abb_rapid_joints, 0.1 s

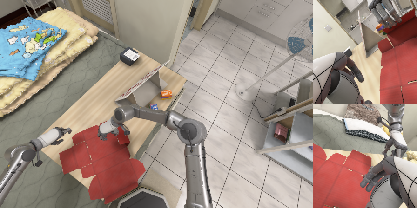R joints 98 49 -114 79 -22 42 114, 652 -65 252, -12 2 -99, 19 98 0, 43, tips 13 18 134, 25 77 135, 7 77 135, -12 78 132. L joints 74 54 -73 79 122 -38 -47, 772 167 213, 15 -24 -96, -38 88 -28, 26, tips 15 -21 122, 17 -80 124, 7 -47 80, -11 -44 71. Torso joints 631. Base. Camera 397 -134 1140, 33 -28 -90, -45 -88 11
T_ROB_R: MoveAbsJ [98.0,48.9,-114.2,79.4,-22.2,42.3,113.7], vmax, fine, tool0;
T_ROB_R: g_MoveTo 42.7;
T_ROB_R: Set_thumb [13.3,18.1,133.8];
T_ROB_R: Set_index [24.6,77.2,135.0];
T_ROB_R: Set_middle [6.8,76.9,135.0];
T_ROB_R: Set_ring [-11.5,77.9,131.7];
T_ROB_L: MoveAbsJ [73.7,54.0,-73.0,78.8,122.4,-37.7,-46.5], vmax, fine, tool0;
T_ROB_L: g_MoveTo 26.4;
T_ROB_L: Set_thumb [14.9,-21.0,121.9];
T_ROB_L: Set_index [16.7,-80.3,123.6];
T_ROB_L: Set_middle [6.6,-46.9,80.0];
T_ROB_L: Set_ring [-10.6,-43.7,71.4];
Set_torso [630.6];
Set_base [0.0,0.0,0.0];

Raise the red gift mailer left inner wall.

T_ROB_R: MoveAbsJ [97.5,43.6,-114.2,77.0,-22.0,39.5,115.4], vmax, fine, tool0;
T_ROB_R: g_MoveTo 43.4;
T_ROB_R: Set_thumb [12.9,18.1,133.6];
T_ROB_R: Set_index [24.6,77.5,135.0];
T_ROB_R: Set_middle [6.8,77.2,135.0];
T_ROB_R: Set_ring [-11.8,78.6,131.7];
T_ROB_L: MoveAbsJ [73.9,53.9,-73.1,78.8,122.2,-37.4,-46.3], vmax, fine, tool0;
T_ROB_L: g_MoveTo 26.3;
T_ROB_L: Set_thumb [14.5,-20.7,122.0];
T_ROB_L: Set_index [16.5,-79.8,123.8];
T_ROB_L: Set_middle [6.6,-46.9,79.9];
T_ROB_L: Set_ring [-10.6,-43.9,71.8];
Set_base [-0.1,0.0,0.0];
